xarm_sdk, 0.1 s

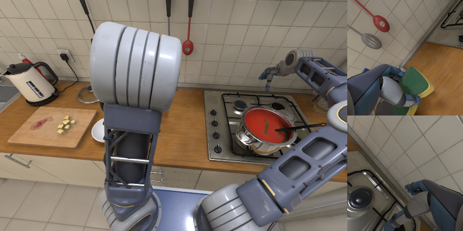R 801 -410 180, 0 0 -100, 100 0 0, 81, tips 12 -11 103, 18 89 104, 3 90 106, -11 90 102. L 673 100 171, 0 -4 -100, -100 6 -1, 41, tips 14 -8 105, 18 -63 106, 3 -60 106, -11 -60 103. Camera 140 6 644, 65 6 -76, 9 -100 0
right.set_servo_cartesian([801.0, -410.4, 179.8, -179.9, -0.1, 89.7])
right.set_gripper_position(850)
right.move_thumb(12.3, -10.7, 102.8)
right.move_index(18.0, 89.2, 104.2)
right.move_middle(2.9, 89.8, 105.7)
right.move_ring(-10.9, 90.1, 102.4)
left.set_servo_cartesian([673.4, 99.6, 171.4, -179.6, -2.1, -93.7])
left.set_gripper_position(429)
left.move_thumb(13.6, -8.2, 105.0)
left.move_index(17.6, -62.5, 106.0)
left.move_middle(3.1, -60.4, 105.8)
left.move_ring(-10.9, -59.6, 103.1)

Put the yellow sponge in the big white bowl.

right.set_servo_cartesian([801.2, -410.4, 179.9, -179.9, -0.1, 89.7])
right.move_thumb(12.4, -10.6, 102.8)
right.move_index(18.0, 89.2, 104.4)
right.move_ring(-10.8, 90.0, 102.5)
left.set_servo_cartesian([650.1, 148.3, 171.5, -179.8, -2.0, -93.7])
left.set_gripper_position(268)
left.move_thumb(12.8, -16.4, 104.8)
left.move_index(17.6, -59.1, 105.6)
left.move_middle(3.3, -57.7, 104.9)
left.move_ring(-10.7, -57.0, 102.6)
